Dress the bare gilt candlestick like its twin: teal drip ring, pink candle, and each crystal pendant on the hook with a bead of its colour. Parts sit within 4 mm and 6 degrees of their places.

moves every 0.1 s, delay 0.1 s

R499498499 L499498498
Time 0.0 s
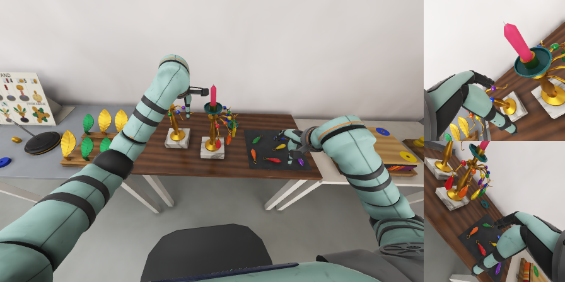C551 R557599319500600500489500599081t513490603i518589604m503590605e609598262 L473587360500600500511500401081t513510603i518411604m503411605e430584294 E494547

R505494502 L493495493500502499500
R514488507 L483490486500505499500
R522482512 L473485478500509498500
R528477515e507489504 L467481471500513497500
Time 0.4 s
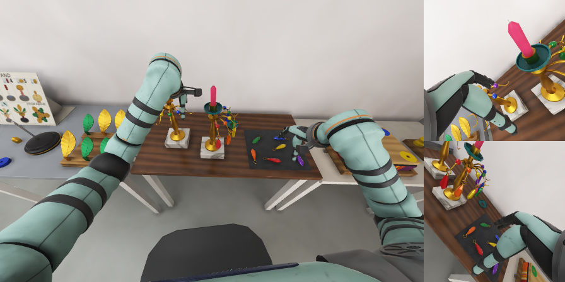C551 R562596322499600499489500599081t513490603i518589604m503590605e610597262 L468584356501600500505500400081t513510603i518411604m503411605e427586293 E494547

R532475518e505489506 L464479468500513497500e458499490
R534475519e505488508 L464477466500511498500e442482490
R535475520501500500500e503489509 L466476465499510500500e439472488
R536478520500500501500e502490510 L467475464498509500500e442467484
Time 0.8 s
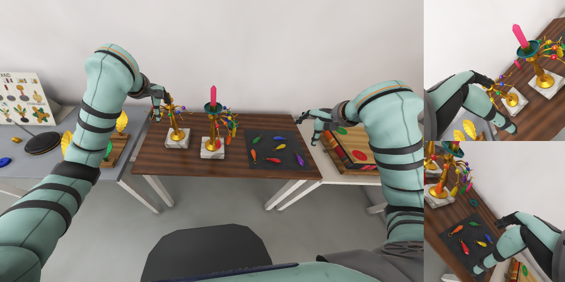C551 R577585331499600499489500599081t513490603i518589604m503590605e614591264 L453575342505600501487502401081t513510603i518411604m503411605e409585288 E494547

R529489516500501501500e497498508 L469474464499507500500
R517505510501501502500 L470473464499506501500
R504511502501500500500 L470473463499504502500
R493508493501500496500 L470473463
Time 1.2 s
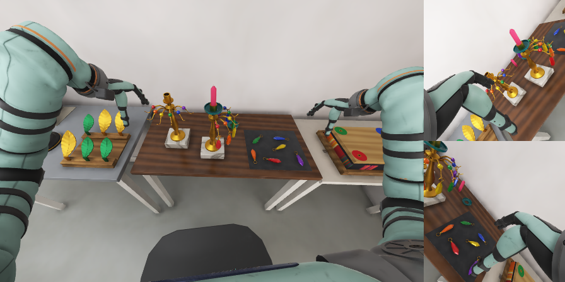C551 R587584337495600499489500599081t513490603i518589604m503590605e612591267 L440564327503600500476501403081t513510603i518411604m503410605e387573280 E494547

R490503491 L471472463499500501500e469471472
R495500495500500498500 L471472464500500502500
L474475468
L479480474
